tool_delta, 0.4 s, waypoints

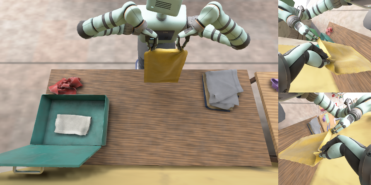R 56 683 496, -1 91 -42, 100 0 -2, 1, tips 12 32 106, 18 46 106, 3 45 107. L 220 684 495, 0 91 -42, 100 0 1, 0, tips 12 -34 104, 18 -44 105, 4 -44 106. Base. Camera 1135, -1 94 33, 100 1 0

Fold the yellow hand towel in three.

R501500500500500500499t506538478i498476486m502483491 L500500500500500500500t505468481i498520488m500515492 B500500500
